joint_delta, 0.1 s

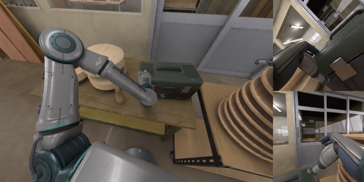R joints 142 94 84 131 -92 -61 96, 488 -250 529, 68 52 -51, 72 -40 56, 93, tips 15 -10 122, 21 103 119, 4 105 123, -13 105 119, -28 102 98. L joints 130 24 43 128 1 109 -86, 553 117 206, 58 26 -77, -74 -22 -63, 87, tips 15 10 122, 22 -92 122, 6 -93 125, -12 -99 121, -28 -102 98. Torso joints 762. Camera 123 27 643, 58 21 -79, 34 -94 0

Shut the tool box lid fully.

R499498499499498501501500 L517525549530582487464498t500499500i500498499m500505500r500493498l500500500
